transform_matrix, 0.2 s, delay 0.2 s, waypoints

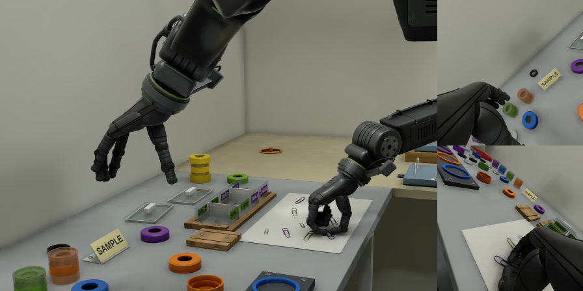R 245 -32 -3, -5 18 -98, 88 47 4, 0, tips 15 29 90, 15 47 92, 6 36 62, -8 34 55, -18 33 50. L 439 301 182, 0 0 -100, -100 0 0, 81, tips 13 10 103, 18 -89 104, 3 -90 105, -11 -90 102, -24 -88 86. Camera 16 1004 385, 39 -90 -20, -92 -39 -3
right matrix: -0.473 0.880 -0.048 0.245 0.862 0.474 0.181 -0.032 0.182 0.044 -0.982 -0.003; gripper: 0.000; thumb: 0.015 0.029 0.090; index: 0.015 0.047 0.092; middle: 0.006 0.036 0.062; ring: -0.008 0.034 0.055; little: -0.018 0.033 0.050
left matrix: 0.000 -1.000 -0.002 0.439 -1.000 0.000 -0.001 0.301 0.001 0.002 -1.000 0.182; gripper: 0.081; thumb: 0.013 0.010 0.103; index: 0.018 -0.089 0.104; middle: 0.003 -0.090 0.105; ring: -0.011 -0.090 0.102; little: -0.024 -0.088 0.086

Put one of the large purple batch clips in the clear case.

right matrix: -0.473 0.880 -0.047 0.247 0.862 0.474 0.181 -0.032 0.182 0.045 -0.982 0.015; thumb: 0.015 0.030 0.089; index: 0.016 0.043 0.090; middle: 0.006 0.036 0.057; ring: -0.008 0.034 0.051; little: -0.018 0.033 0.046
left matrix: 0.001 -1.000 -0.001 0.440 -1.000 -0.001 0.000 0.300 0.000 0.001 -1.000 0.183
